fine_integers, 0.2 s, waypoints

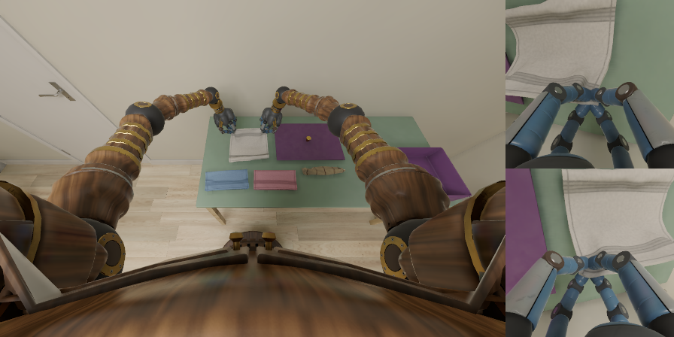R 845 -83 919, 0 26 -96, 70 69 19, 4, tips 0 -13 176, 10 -4 174, -1 11 174, -13 2 176. L 843 140 918, 0 -26 -96, -71 68 -19, 4, tips 0 13 175, 10 3 173, -2 -11 174, -12 -2 175. Base. Head 0 62. Camera 105 0 1787, 46 0 -89, 0 -100 0
84513,-8292,91891,-11411,-27935,-3736,402,0,-1305,17573,1048,-370,17382,-146,1056,17421,-1262,185,17576,84264,13955,91795,11674,-27838,3731,436,0,1260,17512,1045,289,17331,-200,-1136,17428,-1239,-180,17458,0,0,0,-4,10833

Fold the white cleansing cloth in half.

85620,-8265,91901,-11589,-28252,-4029,0,0,-1,16709,-842,6,16087,7,-860,16100,900,-13,16080,85345,13880,91812,11854,-28149,4037,0,0,-33,16704,-709,50,16148,-8,753,16180,756,13,16220,-2,5,1,16,10833
